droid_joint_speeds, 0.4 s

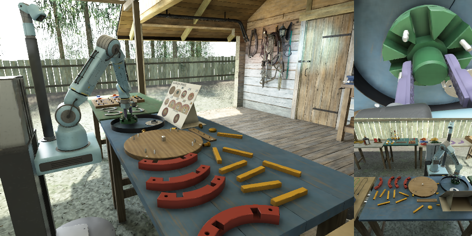R joints 1 32 43 124 -47 43 -69, 402 216 68, 0 0 -100, 82 58 0, 39. Torso joints 507. Base. Camera 83 -1197 413, 43 87 -25, 89 -45 -3

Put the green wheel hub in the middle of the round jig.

[0.65, -0.27, 0.17, 0.12, 0.26, 0.10, -0.29, 1.00, -0.001, 0.000, 0.000, 0.000]
